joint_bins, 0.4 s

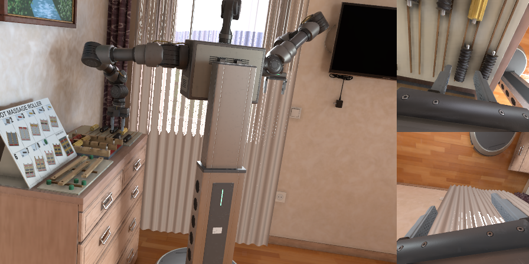R joints -12 132 2 133 -51 20 146, 344 -451 347, 0 0 -100, 0 100 0, 110. L joints 81 69 -114 113 -60 -15 -70, 372 454 71, 0 0 -100, -35 -94 0, 46. Torso joints 893. Base. Camera -1693 612 601, 93 -28 -24, -26 -96 11

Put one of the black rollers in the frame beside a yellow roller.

128 128 128 128 128 128 128 255 108 119 126 112 149 123 118 106 128 128 128 128
